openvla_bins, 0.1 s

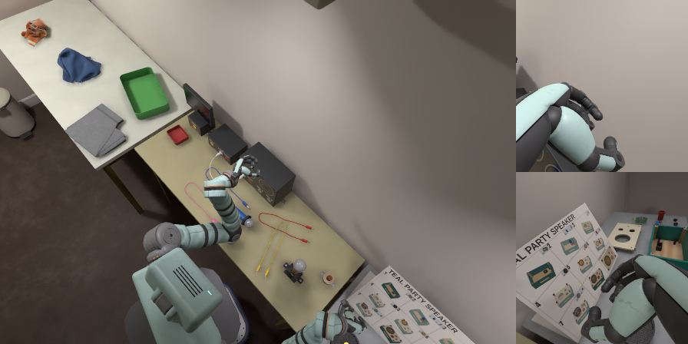R 352 506 1084, 38 -18 91, 69 71 -14, 13, tips 14 21 90, 14 58 92, 5 36 63. L 6 -23 1133, 94 2 33, 18 80 -57, 17, tips 14 -18 90, 14 -58 92, 5 -37 63. Base. Camera 1464, 6 -48 -88

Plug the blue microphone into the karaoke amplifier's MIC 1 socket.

128 128 128 128 128 128 44 128 128 128 128 128 128 128 128 128 124 134 146 128 128 140 40 128 128 128 128 128 128 128 128 127 128 128 128
